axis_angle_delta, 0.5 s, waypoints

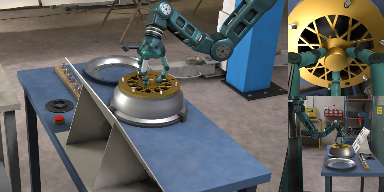R 453 268 119, -1 0 -100, -10 -99 1, 43, tips 0 -30 152, 26 15 152, -26 15 152. Base. Camera -1 1769 813, 27 -86 -44, -95 -32 4

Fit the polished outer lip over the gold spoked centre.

position: 3.0 -6.8 3.4; rotation: 0.30 -0.30 -0.91 18.4; gripper: 4.5; thumb: 0.0 -0.5 0.1; index: -0.2 -0.1 0.1; middle: 0.3 -0.1 0.1
base: 0.0 0.0 0.0
